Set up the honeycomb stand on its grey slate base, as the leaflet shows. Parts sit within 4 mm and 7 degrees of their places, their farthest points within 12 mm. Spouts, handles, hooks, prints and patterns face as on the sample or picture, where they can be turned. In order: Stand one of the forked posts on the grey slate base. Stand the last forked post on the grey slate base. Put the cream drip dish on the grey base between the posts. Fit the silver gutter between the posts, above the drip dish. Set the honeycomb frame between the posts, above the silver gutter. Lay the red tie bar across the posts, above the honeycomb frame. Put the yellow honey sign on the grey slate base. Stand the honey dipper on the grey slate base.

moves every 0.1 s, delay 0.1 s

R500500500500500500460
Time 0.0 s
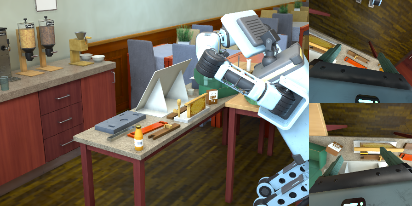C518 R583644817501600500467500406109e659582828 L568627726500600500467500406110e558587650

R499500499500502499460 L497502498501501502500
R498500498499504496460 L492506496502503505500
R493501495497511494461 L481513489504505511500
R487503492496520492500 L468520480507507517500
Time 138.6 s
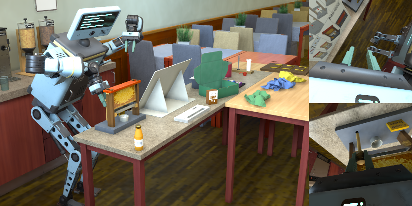C518 R434669760538589474556500583021e349603734 L458616886490591459403500524038e465603977

R500506499
R501506499
R501505499
R500505500
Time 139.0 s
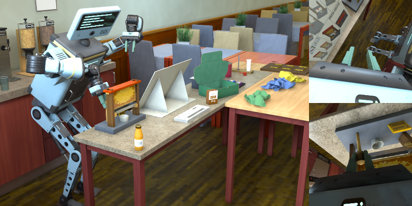C518 R434672760537589474556501583021e350604734 L458616886490591459403500524038e465603977

R500505500
R500505500
R500505500
R500505500
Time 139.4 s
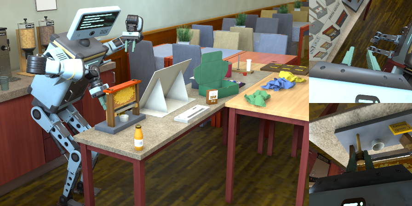C518 R434674760538589474556500583021e350604734 L458616886490591459403500524038e465603977

R500505500
R500505500
R500505500
R500505500
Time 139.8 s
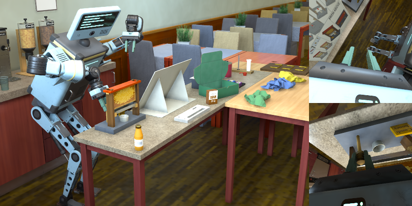C518 R434676760537589474556501583021e351605733 L458616886490591459403500524038e465603977

hold
hold
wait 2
R500500500501501500520
R500499500
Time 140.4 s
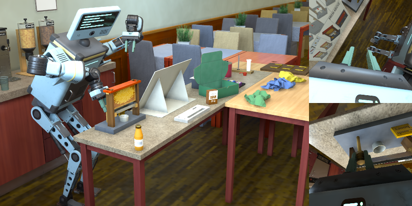C518 R434677760538589474556500583021e351605733 L458616886490591459403500524038e465603977

R500499500500500500500
hold
R500499501
R498494502
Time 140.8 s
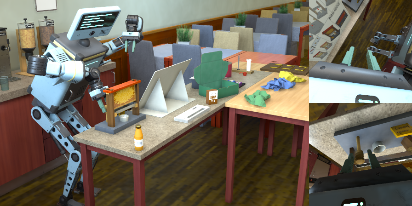C518 R434677760537589474556500583041e351605733 L458616886490591459403500524038e465603977

R494486504
R488472507
R484460510e482495502
R485454510e483493503
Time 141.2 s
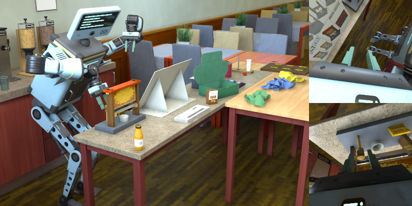C518 R430668762538589474556500583041e345603734 L458616886490591459403500524038e465602977

R488455508e487490504
R492465505500500501500e492490504
R495478503e495493502
R498490501
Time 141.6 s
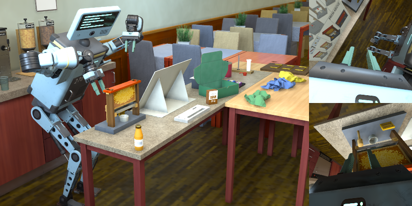C518 R426651765537589475556500583041e341600735 L458616886490591459403500524038e465603977

hold
hold
hold
hold
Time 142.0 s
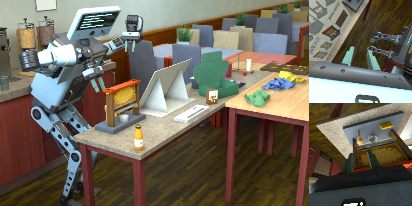C518 R425649765537589475556500583041e341599736 L458616886490591459403500524038e465603977

hold
hold
hold
hold
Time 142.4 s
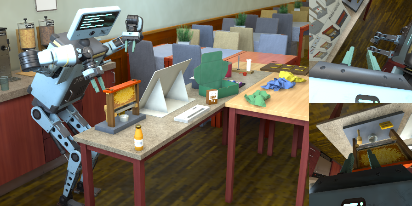C518 R425649765537589475556500583041e341599736 L458616886490591459403500524038e465603977

hold
hold
hold
hold
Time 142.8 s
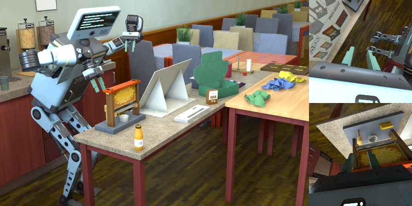C518 R425649765537589475556500583041e341599736 L458616886490591459403500524038e465603977

hold
hold
hold
hold
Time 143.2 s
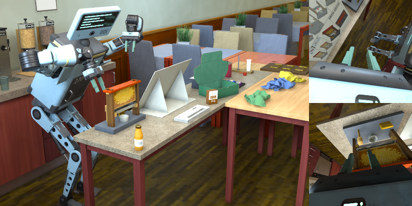C518 R425649765537589475556500583041e341599736 L458616886490591459403500524038e465603977

hold
hold
hold
hold
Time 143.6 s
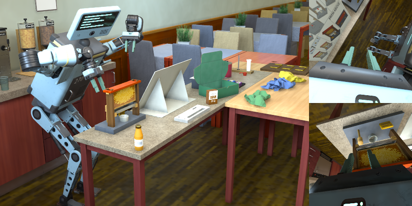C518 R425649765537589475556500583041e341599736 L458616886490591459403500524038e465603977

hold
hold
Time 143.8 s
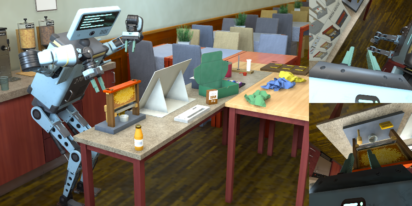C518 R425649765537589475556500583041e341599736 L458616886490591459403500524038e465603977

hold
hold
hold
hold
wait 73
done
